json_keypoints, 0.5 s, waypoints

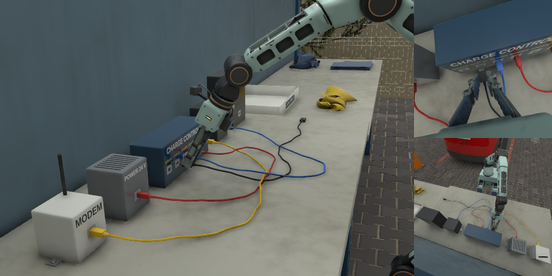R 724 252 923, 49 0 -87, 1 -100 0, 20. Base. Camera 235 1278 1345, 37 -88 -31, -92 -38 -4
{"arm": {"points": [665.3, 251.0, 1027.9, 724.2, 271.4, 923.4, 724.7, 231.9, 923.5]}, "base": [0.0, 0.0, 0.000]}

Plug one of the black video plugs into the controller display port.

{"arm": {"points": [686.3, 250.5, 1028.4, 746.4, 261.0, 924.5, 746.6, 241.0, 924.6]}, "base": [0.0, 0.1, 0.000]}
